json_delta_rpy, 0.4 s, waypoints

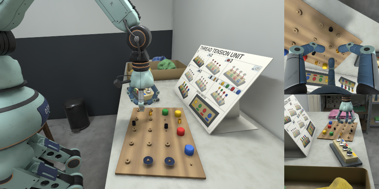R 434 -252 844, 0 1 -100, 50 86 1, 38, tips 0 -27 132, 24 13 133, -23 13 133. Camera 237 -686 1118, 37 83 -43, 90 -43 -5

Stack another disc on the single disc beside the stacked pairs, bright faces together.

{"arm": {"position": {"x": -61.6, "y": -151.6, "z": -26.0}, "rotation": {"roll": -0.4, "pitch": 0.1, "yaw": -0.1}, "thumb": {"thumb_x": 0.0, "thumb_y": -0.4, "thumb_z": 0.8}, "index": {"index_x": 0.1, "index_y": 0.1, "index_z": 0.1}, "middle": {"middle_x": 0.0, "middle_y": 0.1, "middle_z": -0.4}}}
